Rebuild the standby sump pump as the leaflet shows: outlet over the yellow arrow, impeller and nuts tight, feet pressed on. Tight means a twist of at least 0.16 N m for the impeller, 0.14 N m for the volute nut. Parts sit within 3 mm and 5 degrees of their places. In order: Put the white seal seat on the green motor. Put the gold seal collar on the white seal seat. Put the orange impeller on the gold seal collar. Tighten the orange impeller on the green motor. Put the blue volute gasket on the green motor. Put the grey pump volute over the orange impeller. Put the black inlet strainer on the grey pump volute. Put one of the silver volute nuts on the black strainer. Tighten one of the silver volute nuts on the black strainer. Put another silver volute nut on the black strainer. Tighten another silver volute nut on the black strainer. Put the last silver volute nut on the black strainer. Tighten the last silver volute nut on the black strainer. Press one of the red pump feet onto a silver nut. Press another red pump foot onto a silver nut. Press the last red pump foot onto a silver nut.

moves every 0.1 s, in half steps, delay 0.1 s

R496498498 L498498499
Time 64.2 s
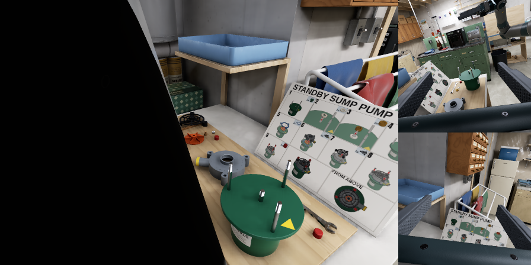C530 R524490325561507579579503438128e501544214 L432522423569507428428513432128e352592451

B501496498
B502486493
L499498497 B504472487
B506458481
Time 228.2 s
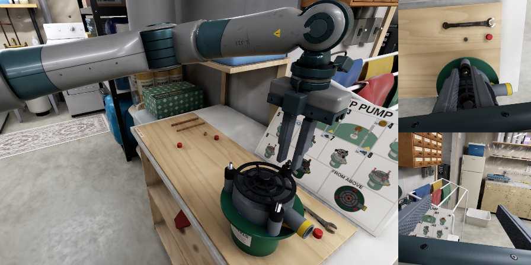C530 R562490259574507567567503426128e521543154 L549575339499600500564500424023e477520383

L496498501500446500500
L496498501500420500500
L496498501500392500500
L496498501500368500500
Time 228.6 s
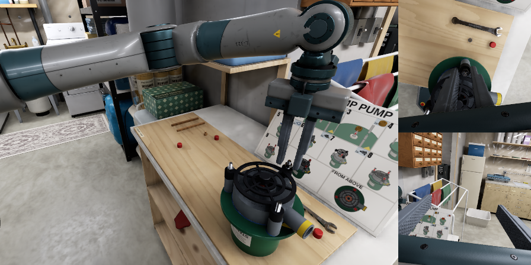C530 R562490259574507567567503426128e521543154 L549574339499600500587500451023e477520383

L498500501502366501500
L498500501502400501500
L498500499500444500477
hold
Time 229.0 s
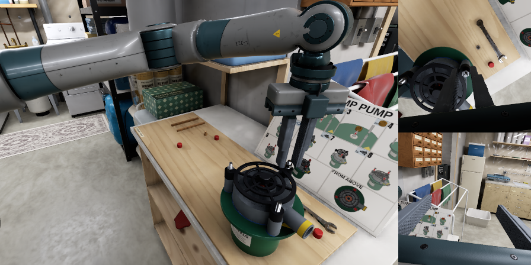C530 R562490259574507567567503426128e521543154 L549575339499600500599501517023e477519383

L494498500500500500500
L494498500500528500500
L494498500500560500500
L494498500500596500500
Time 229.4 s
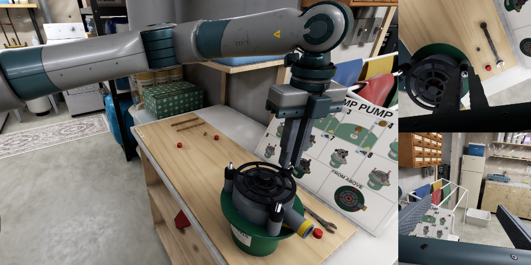C530 R563490260574507567567503426128e521543154 L549575339500600500599500515013e477519383

L494498500500624500500
L494498500500640500500
L494498500500646500500
L494498500499648502500
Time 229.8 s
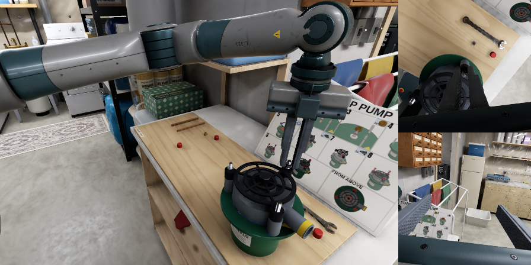C530 R563490259574507567567503426128e521543154 L549575339500600500587500450013e477520384

L494498500499648502500
L494498500499648502500
L494498500499648502500
L494498500499648502500
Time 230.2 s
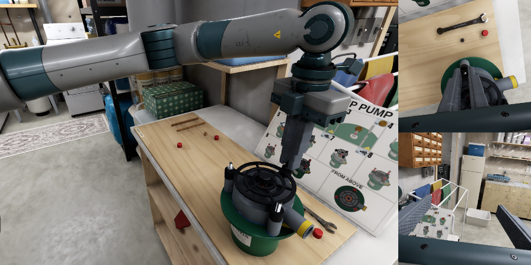C530 R562490259574507567567503426128e521543154 L549575338500600500521500402013e477520383

L493498502499642502500
L493498502500618500500
L493498502500588500500
L493498502500564500500
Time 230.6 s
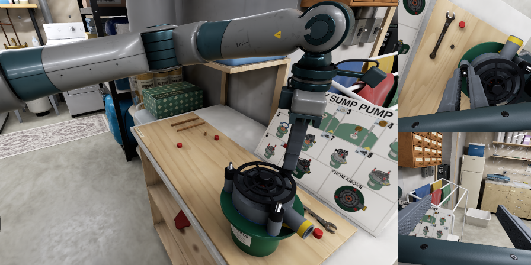C530 R562490259574507567567503426128e521543154 L549575338500600500449500414013e477520383

L493498502499554502500
L493498502499550502500
L493498502501554502500
L493498502502580501500
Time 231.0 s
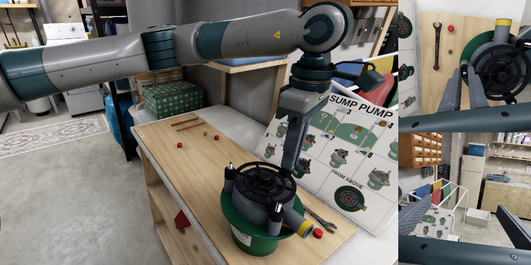C530 R562490259574507567567503426128e521543154 L549575338500600500425500434013e477520383

L493498502502610501500
L493498502500634500500
L493498502499644502500
L495498503499648502500
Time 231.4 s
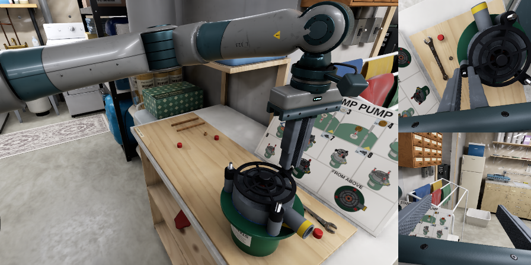C530 R563490259574507567567503426128e521543154 L549575338500600500401500487013e477520383

L495498503500648500500
L495498503500648500500
L495498503500646500500
L495498503500646500500
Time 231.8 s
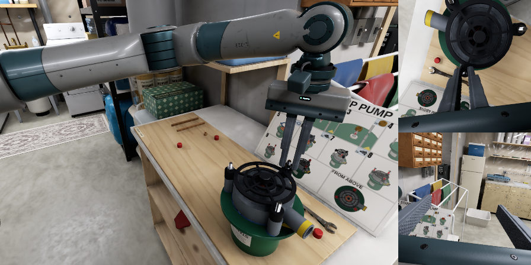C530 R562490259574507567567503426128e521543154 L549575338500600500424500565013e477521383

L495498503500646500500
L495498503500646500500
L495498503502638501500
L496498501502600501500
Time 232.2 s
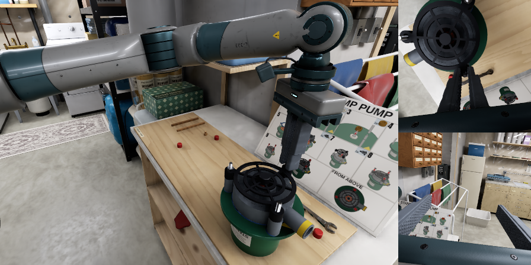C530 R562490259574507567567503426128e521543154 L549575338500600499497501600013e477521383

hold
L496498501500520500500
hold
hold
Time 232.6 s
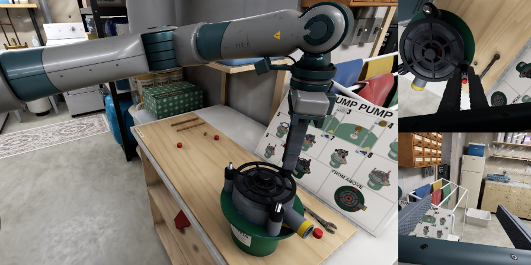C530 R562490259574507567567503426128e521543154 L549575338500600500531500595013e477521383

hold
L496496501500484500510
L496496501500462500500
L496496501500424500500
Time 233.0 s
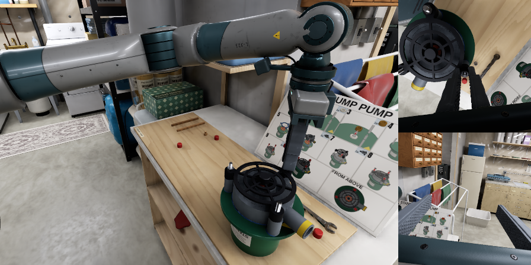C530 R562490259574507567567503426128e521543154 L549575338500600500524500597023e477521383

L498496501500392500500
L498498499500368500500
L498498499500358500500
L498498499500354500500
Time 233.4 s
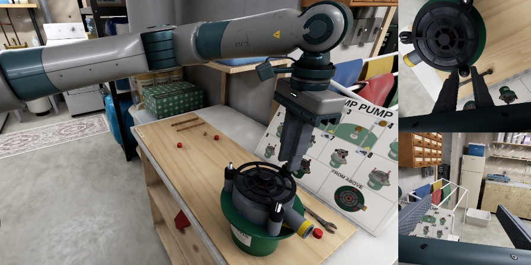C530 R562490259574507567567503426128e521543154 L549575338500600500459500591023e477520383

L498496501500354500500e506506493
L498496501500354500500
L496498501500354500500
L498500501502354501500
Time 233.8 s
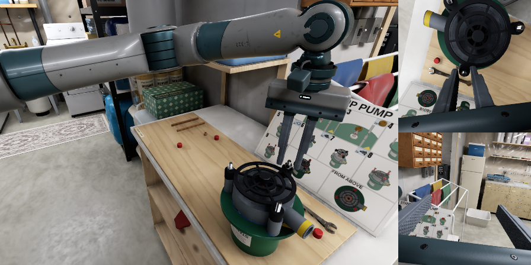C530 R562490259574507567567503426128e521543154 L549574338499600500405500531023e477521383

L498500501502354501500
L498498501500356500500
L496498501501356498500
L496498501501354498500
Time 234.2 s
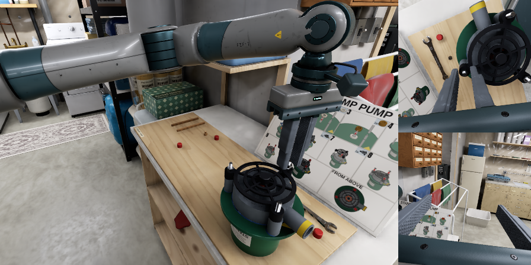C530 R562490259574507567567503426128e521543154 L549575339499600500413499451023e477520383

L496498501501354498500
L498498501500354500500
L498498501500354500500
L496498501500354500500
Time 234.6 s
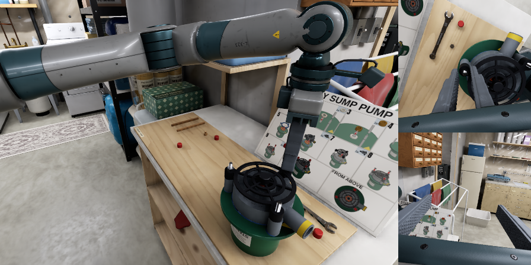C530 R562490259574507567567503426128e521543154 L549575339500600500478500402023e477520383

L496496499500354500500
L496496499500354500500
L496496499500354500500
L496500501502356501500
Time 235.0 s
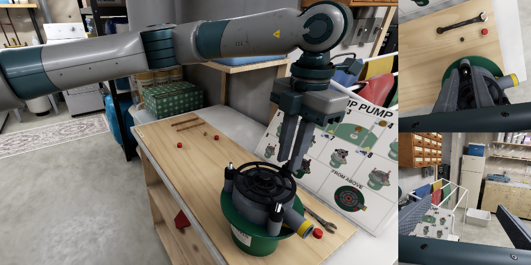C530 R562490259574507567567503426128e521543154 L549575339500600500557500418023e477520383

L496500501502362501500
L498500501500400500500
L498498501500444500477
L498498501
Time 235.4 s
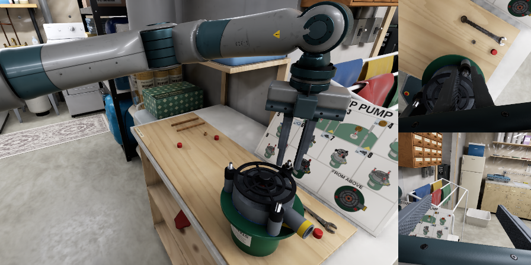C530 R562490259574507567567503426128e521543154 L549575339499600500595500468017e477519384

L496498501500498500500
L494498500500516500500
L494498500500538500500
L494498500500576500500
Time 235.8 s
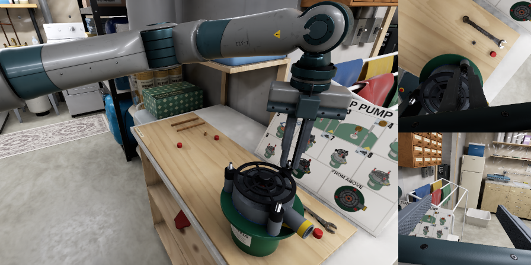C530 R563490259574507567567503426128e521543154 L549575338500600500593500463012e477519384

L494498500500610500500
L493498502500634500500
L495498503500644500500
L495498503500648500500
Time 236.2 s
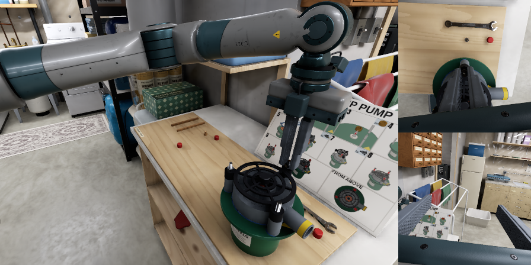C530 R563490259574507567567503426128e521543154 L549575338500600500550500414012e477519384

L495498503500648500500
L495498503502648501500
L495498503500648500500
L496498501500648500500
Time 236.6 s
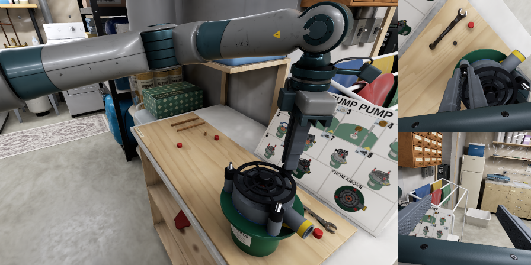C530 R562490259574507567567503426128e521543154 L549575338500600500470500405012e477520383

L496498501500648500500
L496498501500648500500
L496498501500646500500
L496498501500646500500
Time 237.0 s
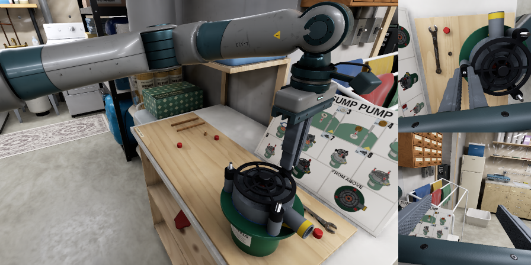C530 R562490259574507567567503426128e521543154 L549575338500600500409500458012e477520383

L496498501500646500500
L496498501500646500500
L496498501500646500500
L496498501500646500500
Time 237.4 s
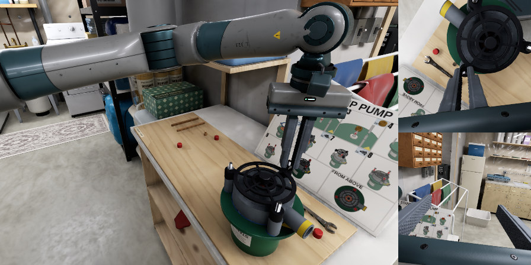C530 R562490259574507567567503426128e521543154 L549575338500600500408500539012e477520383

L496498501500646500500
L494498500500646500500
L494498500500646500500
L494498500500646500500
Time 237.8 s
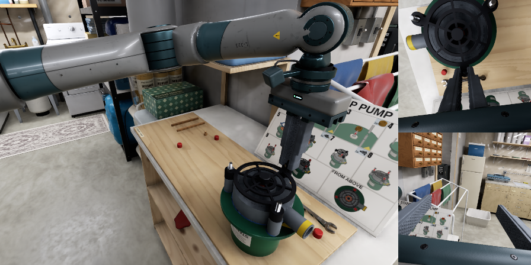C530 R563490259574507567567503426128e521543154 L549575338500600500467500594012e477520384

L494498500499638502500
L494498500499600502500
hold
hold
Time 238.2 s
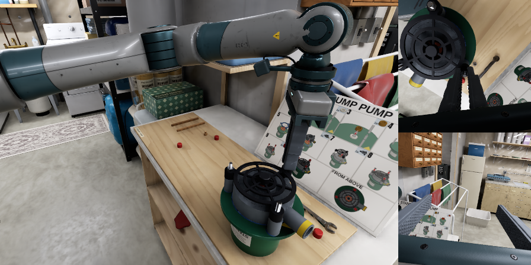C530 R562490259574507567567503426128e521543154 L549575338500600500529500596012e477520383

hold
hold
L494498500500500500500
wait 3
L496498501499470502511
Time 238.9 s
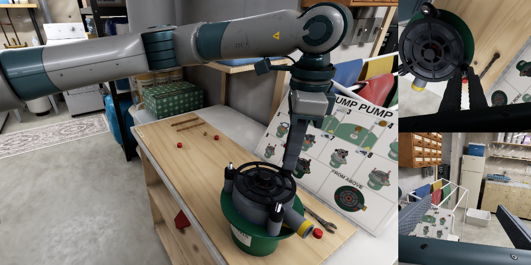C530 R563490259574507567567503426128e521543154 L549575338500600500531500595012e477520384

L496496501500440500500
L496496501500402500500e507504491
L496496501500378500500
L498498501500362500500
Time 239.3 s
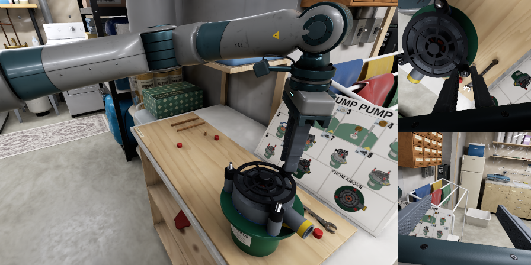C530 R562490259574507567567503426128e521543154 L549575339500600500497500600023e477521383

L498498501500356500500
L498498499500354500500
L496498499500354500500
L496498499500354500500
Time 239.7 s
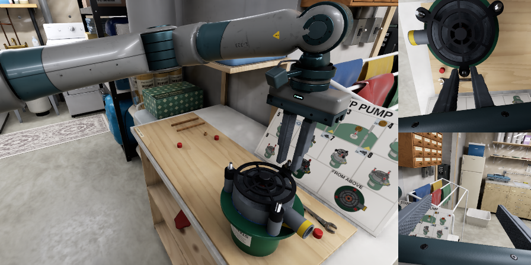C530 R562490259574507567567503426128e521543154 L549575339500600500425500566023e477520383

L498498501500354500500
L498498501500354500500
L498498501500354500500
L496498501500354500500
